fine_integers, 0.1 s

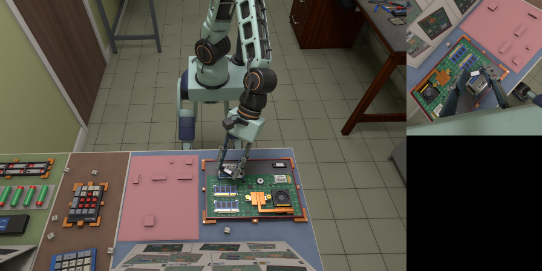R 510 29 930, 41 -28 -87, -56 -83 0, 45. Base. Camera 922 -45 1648, -60 0 -80, 2 100 -2
51030,2860,92957,27716,-8507,7340,4484,0,0,0

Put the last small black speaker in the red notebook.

49263,8182,92857,29198,-4788,7734,3603,-6,-5,0
